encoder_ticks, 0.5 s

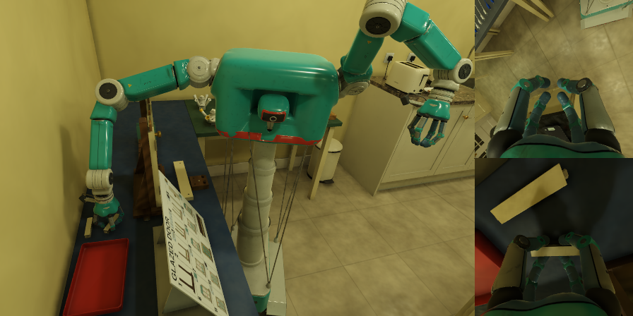R joints 36 75 -82 78 89 -42 -117, 346 -556 773, 0 0 -100, -62 78 -1, 24, tips 0 -18 123, 19 0 123, 0 19 123, -20 0 122. L joints 141 16 117 135 -112 -72 -76, 274 443 1199, 30 -15 -94, -81 -56 -16, 19, tips 0 16 123, 17 0 123, 0 -16 123, -17 0 123. Torso joints 553. Base. Camera 1054 -91 1585, -84 -2 -55, -7 100 7
2463,2897,1114,2931,3060,1571,716,24,0,-18,123,19,0,123,0,19,123,-20,0,122,3653,2230,3383,3579,774,1225,1185,19,0,16,123,17,0,123,0,-16,123,-17,0,123,553,0,0,2048

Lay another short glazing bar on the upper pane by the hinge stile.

2470,2918,1118,2958,3058,1560,726,7,0,-3,114,-3,0,110,0,-5,109,3,0,110,3653,2231,3382,3579,774,1225,1185,19,0,16,123,18,0,123,0,-17,123,-17,0,123,553,0,0,2048
